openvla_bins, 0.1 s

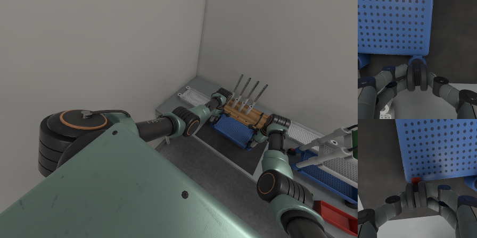R 452 152 739, 0 57 82, 70 -58 40, 21, tips 0 -20 144, 12 18 146, -12 19 146. L 244 7 841, 1 57 82, -66 62 -42, 21, tips 0 19 145, 12 -20 146, -12 -18 146. Base. Head 37 55. Camera 768, 0 -57 -82

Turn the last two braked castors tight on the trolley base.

128 128 128 128 128 128 13 128 115 138 128 139 135 128 138 134 128 128 128 128 128 128 14 128 141 138 128 117 134 128 118 134 128 128 128 128 128
